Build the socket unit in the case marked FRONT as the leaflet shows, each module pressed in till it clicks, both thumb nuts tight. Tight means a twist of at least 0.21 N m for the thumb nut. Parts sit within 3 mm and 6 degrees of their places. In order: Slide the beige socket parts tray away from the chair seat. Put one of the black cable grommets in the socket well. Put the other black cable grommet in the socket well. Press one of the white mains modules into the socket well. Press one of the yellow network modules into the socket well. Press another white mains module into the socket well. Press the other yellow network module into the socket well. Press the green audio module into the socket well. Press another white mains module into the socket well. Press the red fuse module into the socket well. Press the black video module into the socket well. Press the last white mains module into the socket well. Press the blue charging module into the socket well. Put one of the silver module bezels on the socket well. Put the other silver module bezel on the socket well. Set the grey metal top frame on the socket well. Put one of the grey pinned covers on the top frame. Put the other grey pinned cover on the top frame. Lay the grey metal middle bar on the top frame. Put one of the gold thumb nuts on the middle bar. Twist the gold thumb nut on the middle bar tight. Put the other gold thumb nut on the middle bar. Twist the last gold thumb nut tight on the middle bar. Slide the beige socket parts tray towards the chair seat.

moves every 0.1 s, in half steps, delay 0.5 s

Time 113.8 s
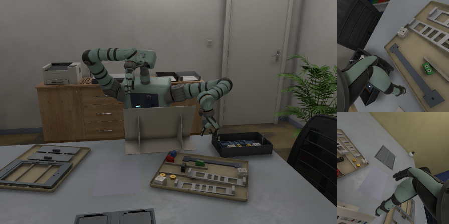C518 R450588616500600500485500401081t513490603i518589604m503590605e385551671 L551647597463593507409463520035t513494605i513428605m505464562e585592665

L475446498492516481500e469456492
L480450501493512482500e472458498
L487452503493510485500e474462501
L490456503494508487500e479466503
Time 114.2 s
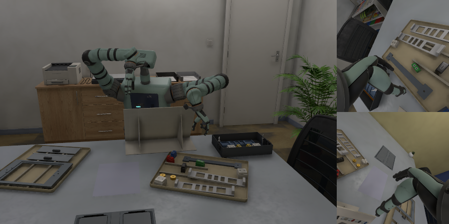C518 R450588616500600500485500401081t513490603i518589604m503590605e385551671 L540637594476597508411475538035t513494605i513428605m505464562e578584658

L494462502495504488500e481472503
L495470504495502491500e483478501
L498478504496502493500e488484502
L498484504
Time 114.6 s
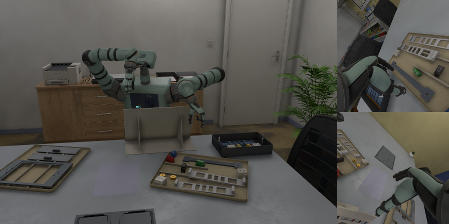C518 R450588616500600500485500401081t513490603i518589604m503590605e385551671 L536626593490599504414490549035t513494605i513428605m505464562e572574657

L498492504499500498500
hold
L498496501
hold
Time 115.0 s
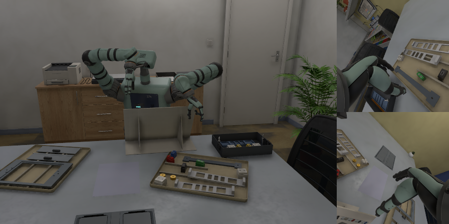C518 R450588616500600500485500401081t513490603i518589604m503590605e385551671 L535619593498600501415498552035t513494605i513428605m505464562e568568659

hold
L502518496
L507546486e505532475
L512574477
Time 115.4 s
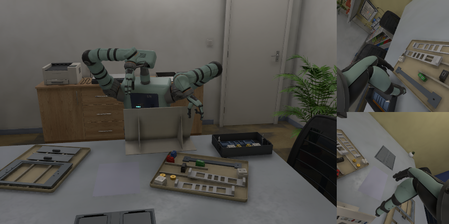C518 R450588616500600500485500401081t513490603i518589604m503590605e385551671 L535618593500600500415500552035t513494605i513428605m505464562e568567659

L515598469
L517608464
L518608466
L515594471
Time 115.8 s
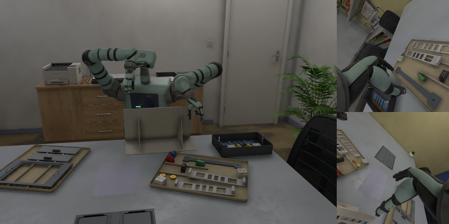C518 R450588616500600500485500401081t513490603i518589604m503590605e385551671 L536621592500600500415500552035t513494605i513428605m505464562e568567659

L512576477
L507546486
L502516496
hold
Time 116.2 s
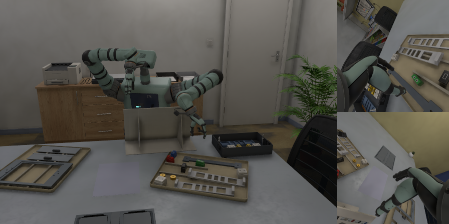C518 R450588616500600500485500401081t513490603i518589604m503590605e385551671 L539644584500600501415499552035t513494605i513428605m505464562e568576651

hold
L500528503
L498560501
L498562501
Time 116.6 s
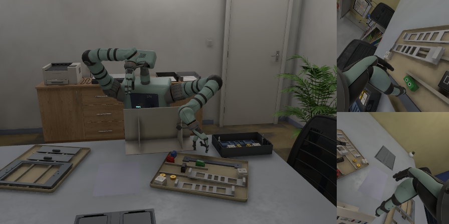C518 R450588616500600500485500401081t513490603i518589604m503590605e385551671 L542658580500600501415500552035t513494605i513428605m505464562e566583645

L498550501
L500540503e484516482
L498530504
L497514503
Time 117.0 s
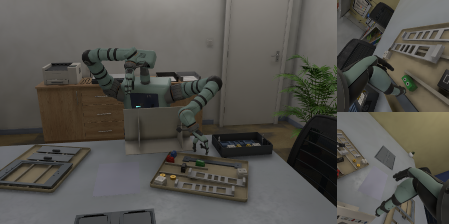C518 R450588616500600500485500401081t513490603i518589604m503590605e385551671 L542663580500600500415500552035t513494605i513428605m505464562e566585644

hold
hold
L500496503
Li500503500
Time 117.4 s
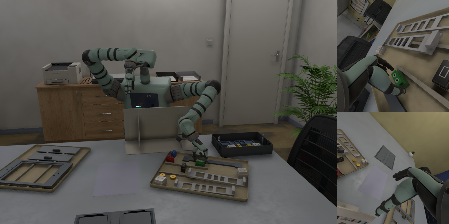C518 R450588616500600500485500401081t513490603i518589604m503590605e385551671 L542674579500600500415500552035t513494605i513428605m505464562e564590640

L500498503t500497500i500505500
hold
Li500505500
Lt500497500i500505500
Li500505500
